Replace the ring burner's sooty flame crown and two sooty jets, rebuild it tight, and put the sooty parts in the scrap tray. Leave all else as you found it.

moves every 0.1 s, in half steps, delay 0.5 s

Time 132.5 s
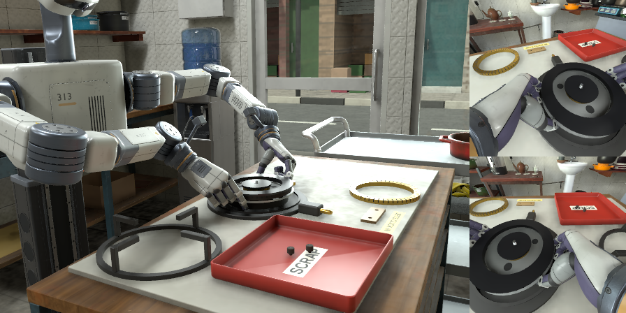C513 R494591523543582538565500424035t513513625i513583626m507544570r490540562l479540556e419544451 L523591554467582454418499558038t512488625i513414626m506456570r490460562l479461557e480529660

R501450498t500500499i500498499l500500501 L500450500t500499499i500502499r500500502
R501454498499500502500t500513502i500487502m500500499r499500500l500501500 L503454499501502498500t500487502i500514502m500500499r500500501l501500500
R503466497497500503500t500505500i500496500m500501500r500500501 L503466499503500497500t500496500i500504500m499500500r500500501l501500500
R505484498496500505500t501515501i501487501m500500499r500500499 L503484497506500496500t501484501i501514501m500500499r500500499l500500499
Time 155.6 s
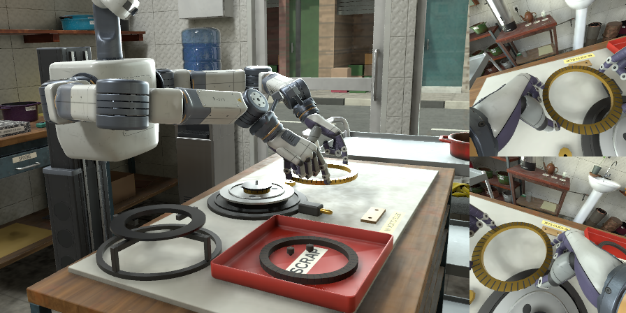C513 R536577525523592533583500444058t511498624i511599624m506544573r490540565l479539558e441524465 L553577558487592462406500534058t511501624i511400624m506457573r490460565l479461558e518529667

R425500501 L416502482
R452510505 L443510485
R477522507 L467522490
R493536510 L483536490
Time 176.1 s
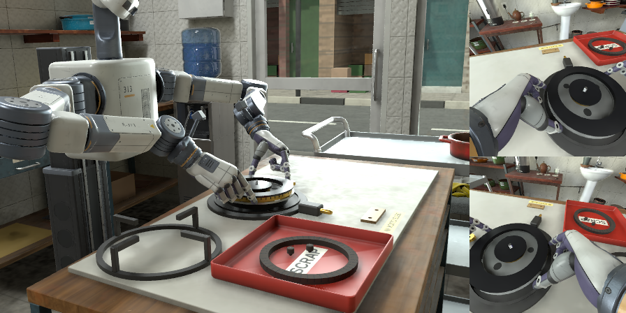C513 R497587517531585543581500442062t515494625i515599625m506544574r490540566l479539559e406532451 L521587557479585452408500540062t515505624i515400625m506457574r490460566l478461559e513543674

R489466466499486502500t500508499i500489500 L521486512521500492500t500487500i500511500
R482462448500476500500t500510500i500488500 L526500516524500491500t500494500i500512500
R477454435502472501500t500511500i500489500 L528508517525500489500t500495500i500504500
R477452435501472498500t500511500i500489500 L530516520527498488500t500497500i500504500
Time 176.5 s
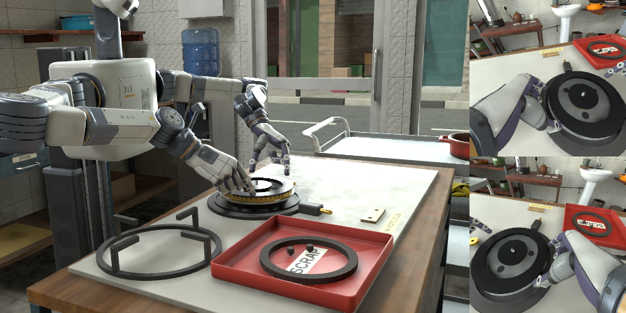C513 R497580517532585543581499442049t515502625i515589626m506544574r490540566l479539559e404528451 L521580558480585452408501540046t515495624i515411626m506457574r490460566l478461559e514540674

R481460450501478498500t500509500i500494500 L532522521533498486500
R488478468500484500500t500509500i500495500 L535526520538498484500t500501500i500502500
R496490485t501510498i502486497m500500499r500500499 L537528521539498482500t501493499i501509498m500500499r500500499l501500499
Rt500503500i500499500m500500501r499500500 L533524519533498484500t500501500i500501500m500500501r500500501l501500500
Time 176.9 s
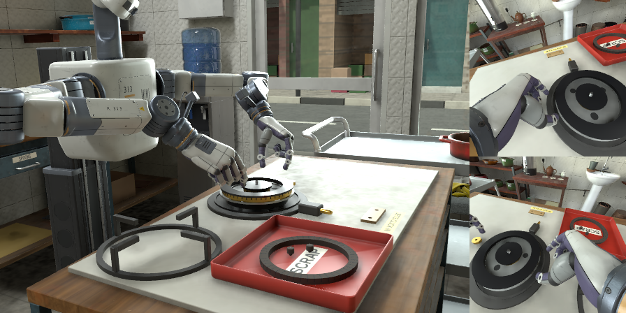C513 R494573508525585547588500453031t515513625i515576626m506544574r490540566l479539559e391525451 L526579561485592465408500540031t515485624i515423626m506457574r490460566l478461559e516534672

Rm500500501 L526520516525498489500t501493499i501506499m500500499r500500499e510484474
Ri499506501r500500501 L515512511516500494500t500501501i500496501m500500501r500500501l500500501e506488483
L506504505508500497500
Rm500500499
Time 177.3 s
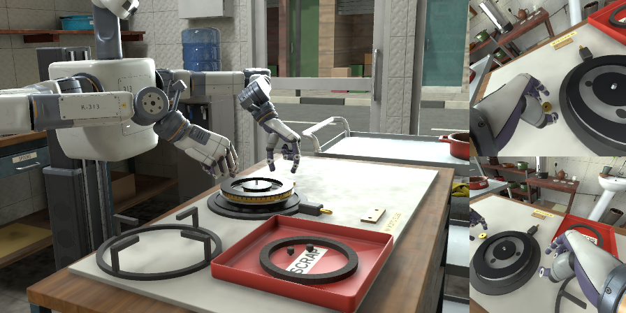C513 R491567501520585549593500463014t515525624i515566625m506544574r490540566l479539559e382526451 L532584566495599487408500539026t515483624i515426625m506457574r490460565l479461559e518531666

L500500500
hold
hold
hold
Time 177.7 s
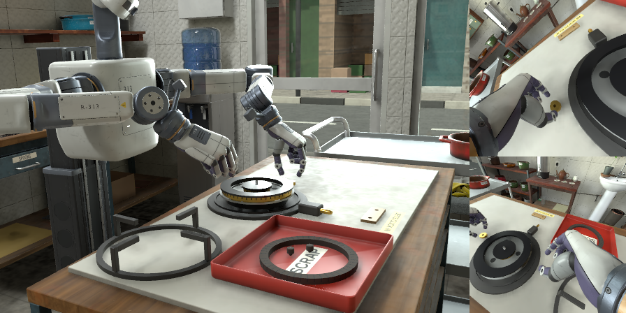C513 R491567501520585549593500463016t515525625i515568625m506544575r490540566l479539559e382525451 L536587569500600500408500539024t515481624i516426625m506457574r490460566l479461559e519530662

hold
L500516500
L498528499500498500500
L498536499
L500532500
L500522500
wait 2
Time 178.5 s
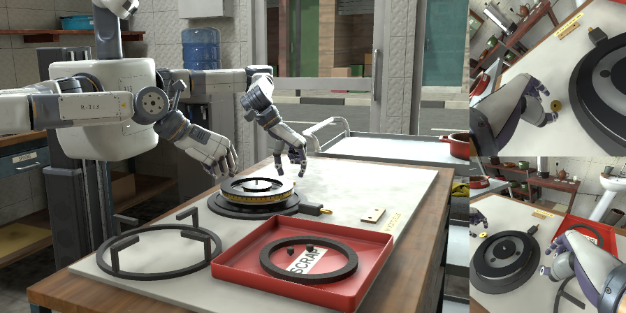C513 R491567501520585549593500463016t515525625i515568625m506544574r490540566l479539559e382526451 L536589569500600500408500538026t515481625i515425626m506457575r490460566l479461560e519531662

Lt500494500i500505500
hold
Lt500494500i500506500
Lt500495500i500506500
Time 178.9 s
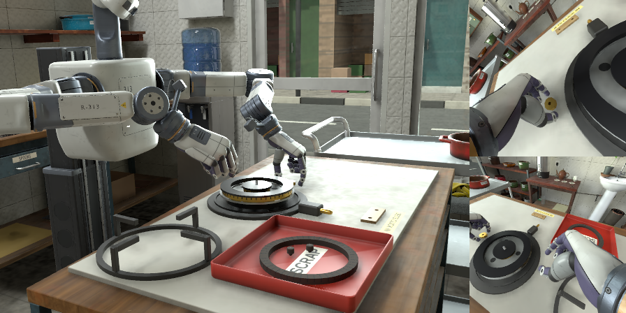C513 R491567501520585549593500463016t515525625i515568625m506544574r490540566l479539559e382525451 L536594569500600500407500538026t515481625i515425626m506457575r490460566l479461560e519533661

Lt500495500i500506500
Lt500498500i500507500
Lt500496499i500505499m500500499
Lt500490497i501510497m500500497r500500498l500500498
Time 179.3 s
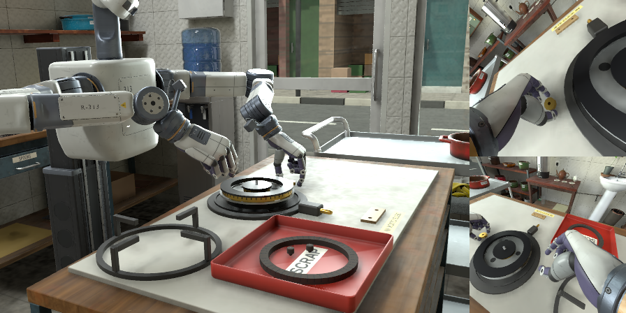C513 R491567501520585549593500463016t515525625i515568625m506544574r490540566l479539559e382525451 L536594569500600500407500538018t515476625i515429626m506457575r490460566l479461560e519533661

Lt501484495i502514495r500500497l501500497
Lm500500497r500500497
Lt502484496i502515496m500500497r500500497l501499497
Lt501489498i501511498m500500497r500500497
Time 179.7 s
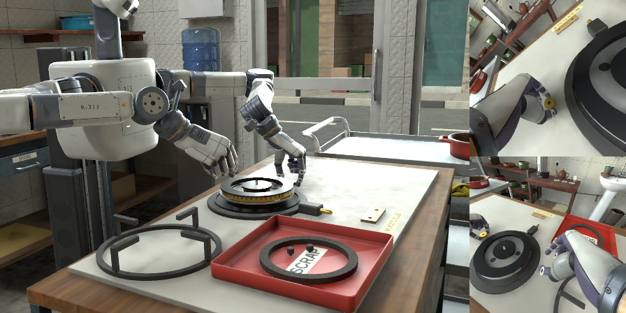C513 R491567501520585549593500463016t515525625i515568625m506544574r490540566l479539559e382525451 L536594569500600500407500538015t515475625i515433626m506457574r490460566l479461560e519533661

Lt501493499i501507499m500500497r500500497l500500498
Lm500500497r500500497l500500498
Lm500500497r500499498
Lm500499498l500499499
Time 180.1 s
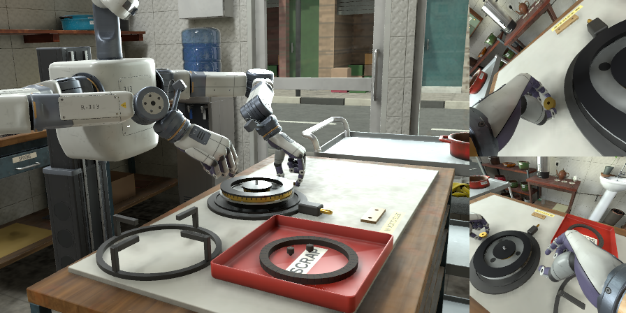C513 R491567501520585549593500463016t515525625i515568625m506544574r490540566l479539559e382526451 L536594569500600500407500538013t515473624i515434625m506457570r490460563l479461556e519533661

L500494500
L500484500r499499499l500499499
L499472497
L494466493
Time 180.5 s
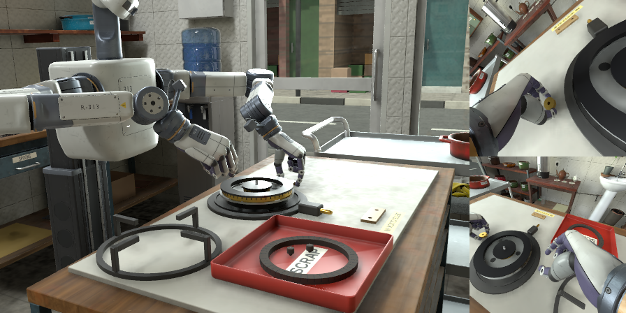C513 R491567501520585549593500463016t515525625i515568625m506544574r490540566l479539559e382525451 L536594569500600500407500538014t515474625i516433626m507456566r490460559l479460553e519533661

L483456479e507474479
L470446460e509466456
L456438438500498500500
L444440424502496501500
L435446416502496501500
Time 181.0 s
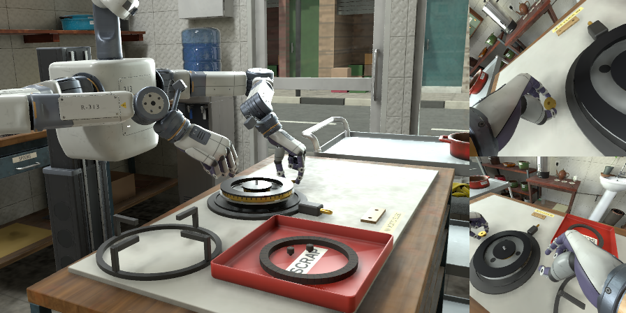C513 R491567501520585549593500463016t515525625i515568625m506544574r490540566l479539559e382526451 L536590568500600500407500538014t515474625i516433626m507456565r490459558l478459553e519532661

L433454410500496500500e501470386
L434462413500496500500t501490498i500509498m500500499r500499499e495472390
L440468420500496500500t502489497i501510497l500500499e489474398
L452482437500496500500t501487497i501512497m500500498r500499499
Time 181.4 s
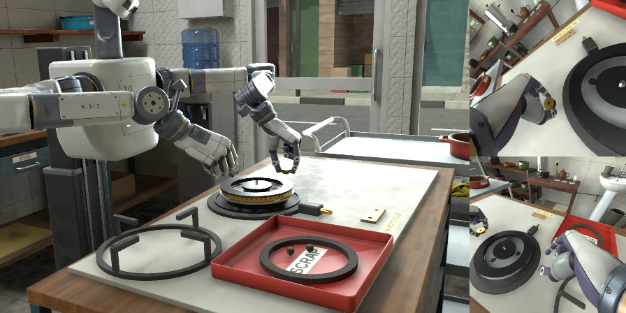C513 R491567501520585549593500463016t515525625i515568625m506544574r490540566l479539559e383525451 L530580560500600500407500537014t515474625i516433626m507456565r490459558l478459553e521526650

L471498458t501492498i501507498r500499499
R500500500 L485510480
L494512493m500500501
L498508499i501508498r500500501l501500501
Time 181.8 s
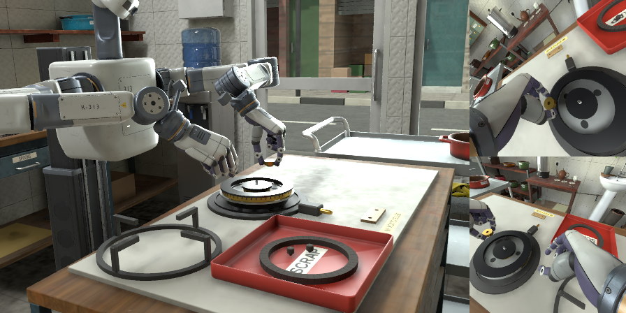C513 R491567501520585549593500463016t515525625i515568625m506544574r490540566l479539559e383526451 L517571544500600500406500534014t515473625i515433626m507456565r490458558l478459552e521520629

L500504500
hold
hold
hold
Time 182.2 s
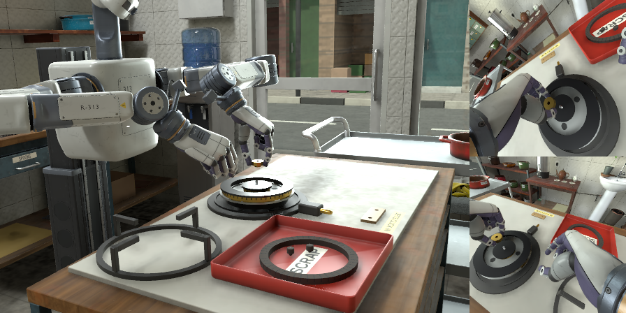C513 R491567501520585549593500463016t515525625i515568625m506544574r490540566l479539559e382526451 L511571536500600500406500533014t516473624i515433626m507456563r490457557l478459552e519520622

hold
hold
hold
hold
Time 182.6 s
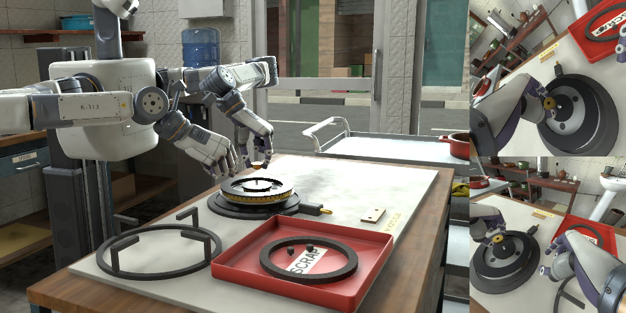C513 R491567501520585549593500463016t515525625i515568625m506544574r490540566l479539559e382526451 L511572536500600500406500533014t516473624i515433626m507456564r490457558l479459553e519521622

hold
L497516497t499493498m500500501
L495532496
L495540496
L498534499
L498526499
L498520499
L500510500
L500504500t502492499
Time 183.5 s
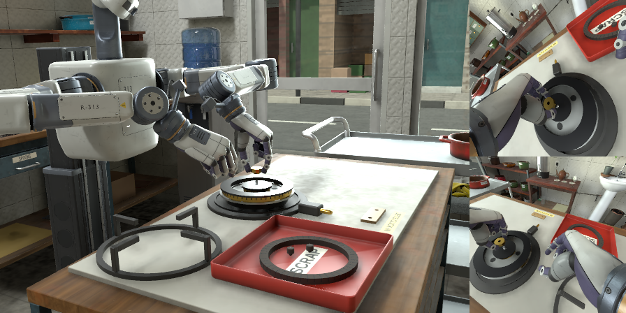C513 R491567501520585549593500463016t515525625i515568625m506544574r490540566l479539559e382526451 L511577535500600500406500533014t514473624i515433625m507456565r490457558l479459553e520524621

Li501509498
Li501508499
L500500500i501508498
Lt500496499i501504499
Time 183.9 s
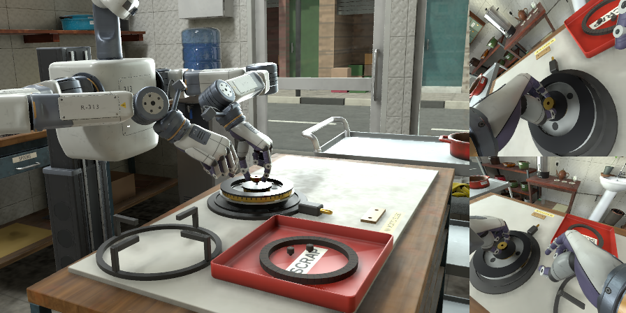C513 R491567501520585549593500463016t515525625i515568625m506544574r490540566l479539559e382526451 L511581535500600500406500533014t514473624i515433625m507456565r490457558l479459553e520526620

Lt500501500i500501500
Lt500502500i500498500
Lt500504500i500496500
Lt500509500i500492500m500500502r500500502l500500502
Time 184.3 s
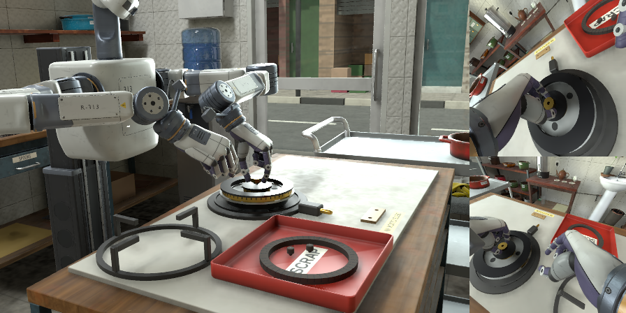C513 R491567501520585549593500463016t515525625i515568625m506544574r490540566l479539559e382526451 L511581535500600500406500533014t515473625i515433626m507456565r490457558l479459553e520526621

Lt500507500i500494500m500501505r500500503l500500503
Lm500500506r500502505l500501503
Lm500500506r500502504l500500503
Lr500500502l500500502
Lr500500502l500500502
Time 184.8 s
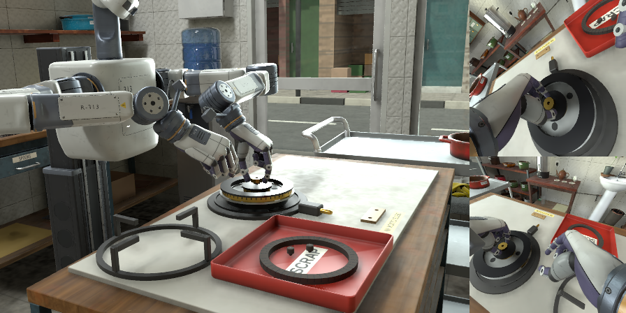C513 R491567501520585549593500463016t515525625i515568625m506544574r490540566l479539559e382526451 L511581535500600500406500533021t515478625i515428626m507456566r490457558l479459553e520526621

L512500508r500500502
L535500520m500500501
L553502519r500501501l500501501
L555502505e505496524
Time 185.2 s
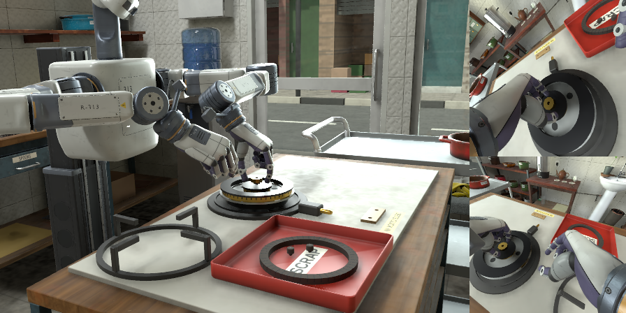C513 R491567501520585549593500463016t515525625i515568625m506544574r490540566l479539559e382526451 L511581535500600500406500533027t515482625i515424626m507456573r490459563l478459557e520526621

L544502480t500498500e498492495
Re500498500 L529500460t501496500l501500501e494496473
L506500452t503495500
L479500453l501500501
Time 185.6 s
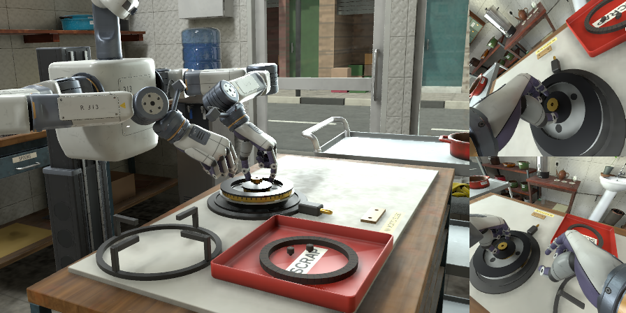C513 R491567501520585549593500463016t515525625i515568625m506544574r490540566l479539559e382526451 L516581538500600500406500533029t515484625i515424626m507456574r490459565l478460558e521526625

L460502471t507501500
L449502492t506505500
L455502517t503507500
L470502537t499508501
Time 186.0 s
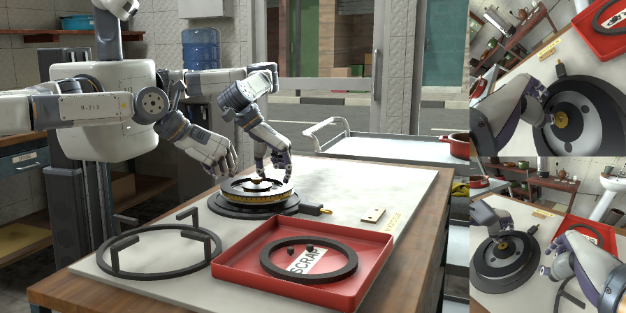C513 R491567501520585549593500463016t515525625i515568625m506544574r490540566l479539559e382525451 L523581533500600500406500533024t510479624i515424626m507456574r490460566l479461559e520526622

L495500546t498506501
L516500542t496504500e509492544
L534502526t495501500
L546500505t495498500
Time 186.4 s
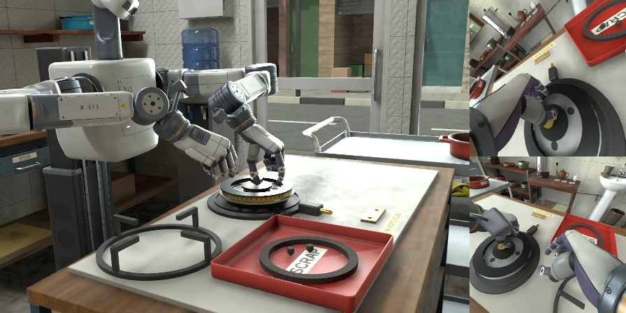C513 R491567500520585549593500463016t515525625i515568625m506544574r490540566l479539559e382525451 L515581530500600500406500533023t519478624i515424626m507456574r490460566l479461560e519527617

L543500482t496496500
L529500465t499493500
L505502456t502493500
L481500454t506494500
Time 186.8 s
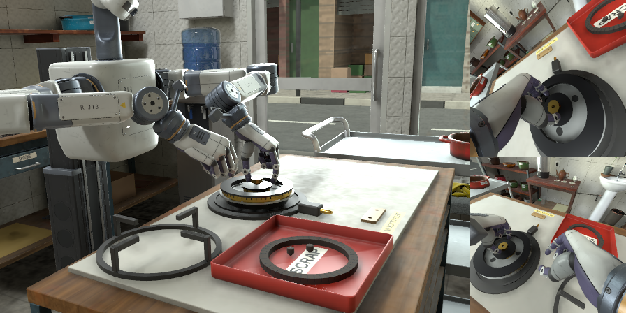C513 R491567501520585549593500463016t515525625i515568625m506544574r490540566l479539559e382526451 L516581538500600500406500533032t517487625i515424626m507456574r490460566l479461560e520526625

L459502468t508498500
L448502490t508503501
L453502516t505507501e500492500
L468502536t501509501e505492522
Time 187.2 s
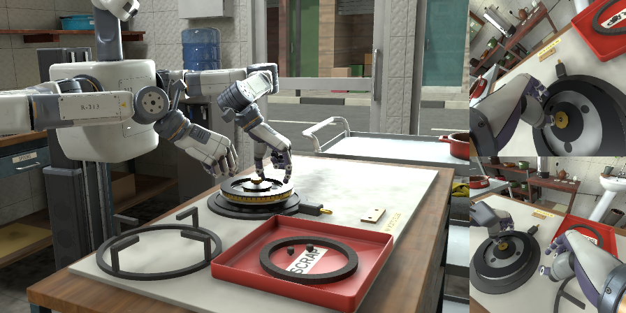C513 R491567501520585549593500463016t515525625i515568625m506544574r490540566l479539559e382526451 L523581533500600500406500533026t508481624i515424626m507456574r490460566l479461560e520526622

Re498494499 L493502545t498508501
L516502542t496506500
L536500527t495503500
L545502507t494499500
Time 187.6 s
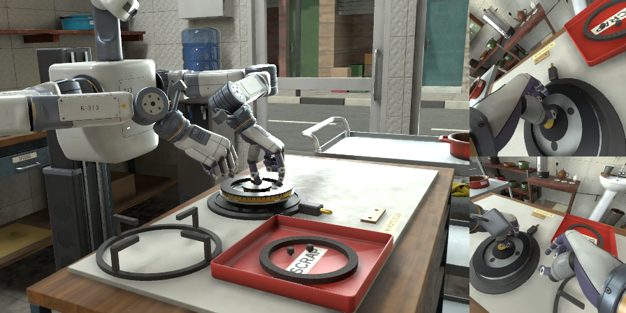C513 R491567500520585549593500463016t515525625i515568625m506544574r490540566l479539559e382526451 L515581530500600500406500533021t519476624i515424626m507456574r490460566l479461560e519527618

L542502484t496496500
L529500465t498493500
L505500454t502492500
L481500454t506492500
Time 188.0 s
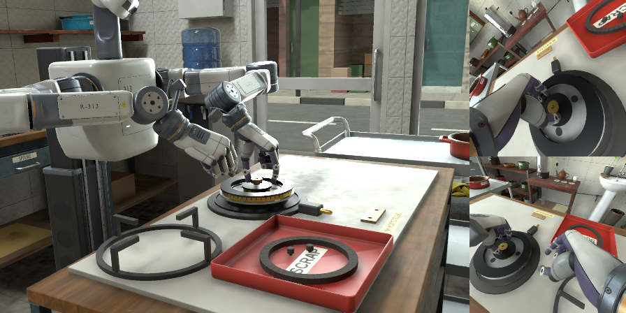C513 R491567501520585549593500463016t515525625i515568625m506544574r490540566l479539559e382525451 L516581537500600500406500533033t518488625i515424626m507456574r490460566l479461560e520525624

L459502468t509497500
L448504490t508503501
L453504516t505508501
L468502536t501509501
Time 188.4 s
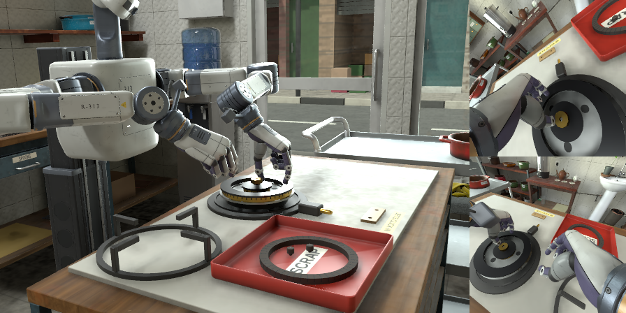C513 R491567501520585549593500463016t515525625i515568625m506544574r490540566l479539559e382525451 L522581533500600500406500533027t507482624i515424626m507456574r490460566l479461560e520526622

L482502540t499508501
L485500528t496506500
L487500514t495503500
L490500502t497500500
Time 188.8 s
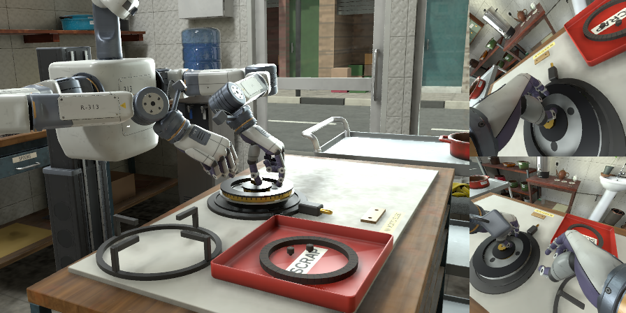C513 R491567500520585549593500463016t515525625i515568625m506544574r490540566l479539559e382525451 L515582530500600500406500533020t519476624i515424626m507456574r490460566l479461560e519527617

Lt498498500
hold
hold
L521500512t500499500e503494517
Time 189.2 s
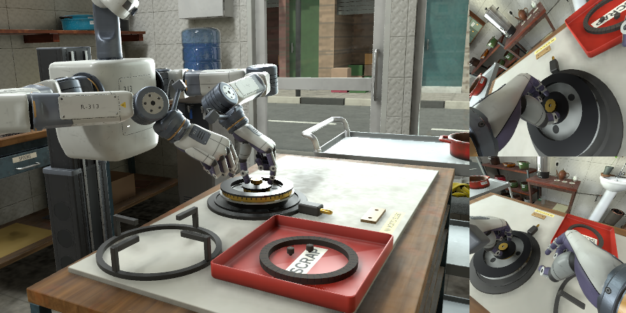C513 R491567501520585549593500463016t515525625i515568625m506544574r490540566l479539559e382525451 L512582536500600500406500533029t517484624i515424626m507456574r490460566l479461560e520527621

L541498521e506492531
L554498511e507494534
L550500492e501502507
L536502470e497502483
